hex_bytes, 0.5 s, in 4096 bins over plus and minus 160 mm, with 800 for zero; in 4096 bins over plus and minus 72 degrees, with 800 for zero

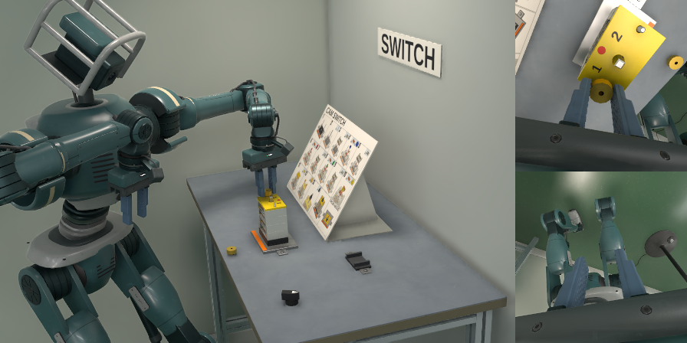R -309 563 1289, -14 99 9, -57 -1 -82, 33. L -20 652 1603, 0 100 0, -84 0 -54, 25. Base. Camera 1586, -2 35 94, 100 7 0

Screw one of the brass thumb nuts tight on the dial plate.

800800800800800800B258008008007FC804968D12800800800
